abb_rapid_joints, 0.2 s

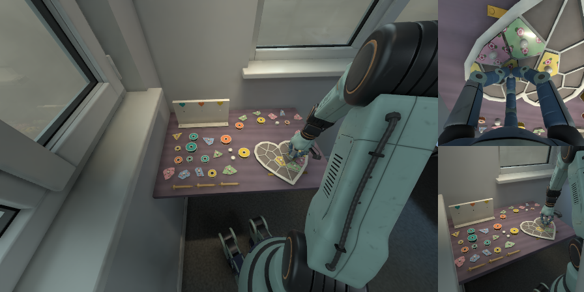R joints 43 21 115 13 36 -107, 302 -300 32, 1 0 -100, 58 81 0, 7, tips 0 -11 146, 9 5 146, -11 7 146. Torso joints 150. Base. Camera 53 184 632, 57 -21 -79, -35 -94 0
MoveAbsJ [43.0,21.3,114.6,13.4,35.9,-107.5], vmax, fine, tool0;
g_MoveTo 7.1;
Set_thumb [0.0,-10.9,145.9];
Set_index [9.3,5.5,145.8];
Set_middle [-11.1,6.6,146.2];
Set_torso [149.9];
Set_base [0.0,0.0,0.0];

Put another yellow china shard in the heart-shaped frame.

MoveAbsJ [42.9,21.4,114.6,13.4,35.8,-107.5], vmax, fine, tool0;
g_MoveTo 6.9;
Set_thumb [0.0,-12.5,146.0];
Set_index [10.0,6.0,145.8];
Set_middle [-11.6,7.0,146.2];
